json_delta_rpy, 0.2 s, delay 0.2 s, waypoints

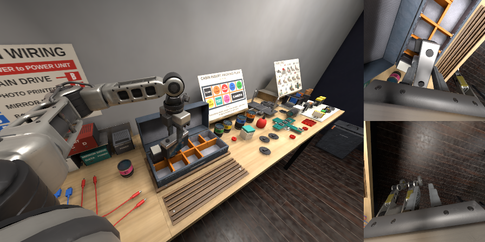R 331 -350 272, 0 0 -100, 0 -100 0, 22. L 411 259 183, -1 0 -100, -22 -98 0, 38. Base. Head 31 34. Camera 116 46 508, 70 43 -57, 52 -85 0

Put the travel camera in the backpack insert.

{"right": {"position": {"x": -0.2, "y": -0.1, "z": 0.0}, "rotation": {"roll": 0.0, "pitch": 0.0, "yaw": 0.6}}, "left": {"position": {"x": 76.4, "y": -64.7, "z": -15.1}, "rotation": {"roll": -0.2, "pitch": -0.5, "yaw": -8.7}, "grip": 0.25}, "head": {"pan": -0.1, "tilt": 0.0}}
